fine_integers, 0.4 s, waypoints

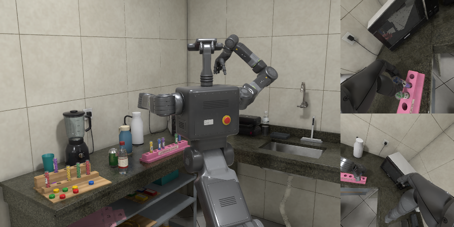R 392 -331 538, 0 0 -100, 100 0 0, 96, tips 15 -12 123, 21 106 124, 4 106 125, -13 107 122, -28 104 102. L 564 -117 141, -1 0 -100, -94 33 1, 13, tips 15 -32 125, 24 -60 126, 6 -61 125, -10 -43 56, -22 -42 51. Base. Camera -1372 790 681, 90 -39 -19, -40 -92 -1
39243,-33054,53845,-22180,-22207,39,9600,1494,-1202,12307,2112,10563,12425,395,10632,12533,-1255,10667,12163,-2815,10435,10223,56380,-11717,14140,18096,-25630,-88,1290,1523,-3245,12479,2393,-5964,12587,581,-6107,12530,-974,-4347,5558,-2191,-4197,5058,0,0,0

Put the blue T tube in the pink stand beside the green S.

39241,-33065,53843,-22187,-22213,42,9600,1492,-1200,12307,2112,10562,12425,393,10631,12533,-1256,10665,12164,-2816,10434,10224,56433,-11726,13814,18598,-25392,-1,48,1790,-4751,12059,2225,-5110,12293,575,-5603,12327,-984,-4371,5543,-2126,-4115,5120,9,-5,-5
